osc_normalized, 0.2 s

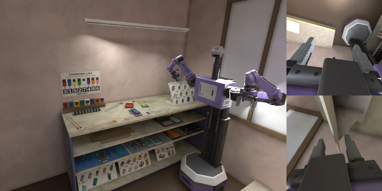R -72 -604 272, -53 43 -73, 1 -86 -51, 50. L 308 462 349, 0 0 -100, 0 -100 0, 94. Base. Camera 1483 1043 753, -49 -82 -30, -86 51 4

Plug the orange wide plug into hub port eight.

[0.066, -0.050, 0.110, 0.000, 0.000, 0.000, -0.06, 0.000, 0.000, 0.000, 0.000, 0.000, 0.000, -1.00, 0.000, 0.000, 0.000]
